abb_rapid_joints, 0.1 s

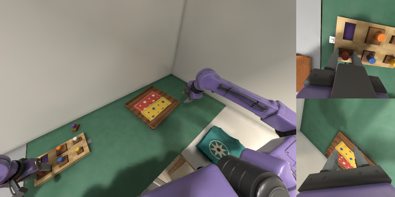R joints 129 92 62 125 -70 -98 -14, 465 -385 185, 41 -5 -91, -89 20 -41, 49. L joints 78 106 88 131 -80 -83 70, 360 429 45, 17 5 -98, 32 -95 0, 43. Torso joints 681. Base. Camera 127 -26 618, 66 -22 -72, -32 -95 0
T_ROB_R: MoveAbsJ [129.1,91.7,62.0,125.3,-70.5,-97.5,-13.8], vmax, fine, tool0;
T_ROB_R: g_MoveTo 48.6;
T_ROB_L: MoveAbsJ [77.9,106.1,87.9,131.1,-79.9,-83.4,70.3], vmax, fine, tool0;
T_ROB_L: g_MoveTo 42.8;
Set_torso [680.6];
Set_base [0.0,0.0,0.0];

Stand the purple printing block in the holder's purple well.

T_ROB_L: MoveAbsJ [79.7,105.0,92.0,131.0,-74.0,-89.6,72.6], vmax, fine, tool0;
T_ROB_L: g_MoveTo 47.8;
Set_base [0.1,0.0,0.0];
